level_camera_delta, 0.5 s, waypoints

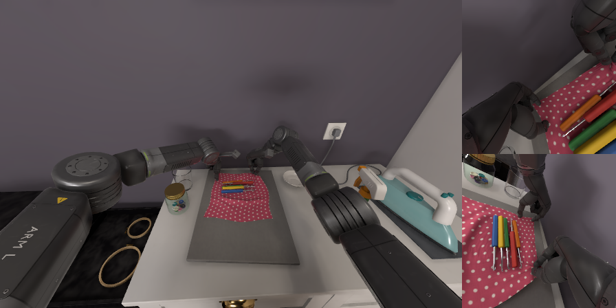R 103 439 558, 1 100 0, -83 0 55, 0, tips 15 36 125, 17 51 125, 7 45 63, -10 43 56, -22 42 51. L -64 461 563, 0 100 1, -5 1 -100, 21, tips 15 -22 124, 15 -73 126, 6 -43 74, -10 -40 66, -22 -40 59. Base. Camera 704, 0 53 85, 100 0 0

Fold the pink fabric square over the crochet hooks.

R500500500500499501501t501515495i502487495m500500500r500499501l501499501 L500506500500500500501t500500500i500500500m500500499r500500500l500500499 B500500500
